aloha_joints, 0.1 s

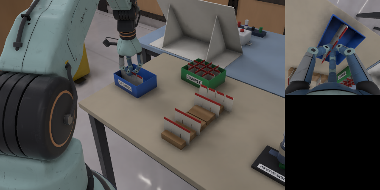R joints -34 57 72 -3 45 39, 505 357 75, 1 2 -100, 100 -5 1, 0, tips 0 -9 146, 5 4 147, -7 4 146. Torso joints 308. Camera -101 -343 644, 55 59 -60, 70 -72 -6
[-0.594, 1.003, 1.258, -0.056, 0.780, 0.683, 0.00, 0.000, -0.009, 0.146, 0.005, 0.004, 0.147, -0.007, 0.004, 0.146, 0.308]

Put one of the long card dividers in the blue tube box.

[-0.594, 1.020, 1.254, -0.056, 0.765, 0.684, 0.01, 0.000, 0.003, 0.140, -0.011, -0.006, 0.136, 0.007, -0.004, 0.137, 0.308]
